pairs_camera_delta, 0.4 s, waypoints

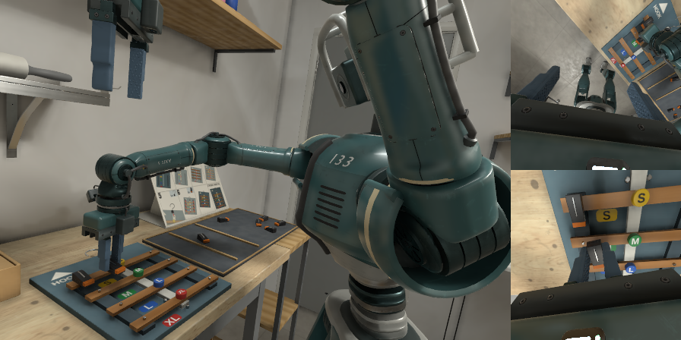R -320 203 650, -13 98 14, 36 -9 93, 21. L -183 -115 402, -13 98 15, -9 -16 98, 110. Base. Camera 425, 13 -98 -15

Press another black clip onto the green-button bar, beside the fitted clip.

R: position x=-9 y=+27 z=-23 rotation rx=-1.2 ry=+8.1 rz=+1.4 grip=-9 | L: position x=+0 y=+1 z=+0 rotation rx=+0.0 ry=+0.0 rz=+0.0
